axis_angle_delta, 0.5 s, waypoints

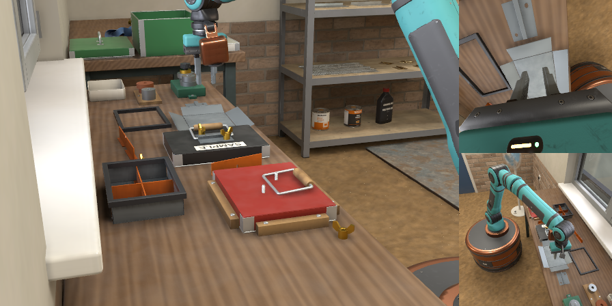R 204 -830 101, 0 1 -100, -92 38 0, 29. Camera 990 430 421, -53 -78 -34, -82 57 -1

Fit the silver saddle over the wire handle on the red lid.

position: -2.5 -9.4 -4.2; rotation: -0.56 0.21 -0.80 1.0
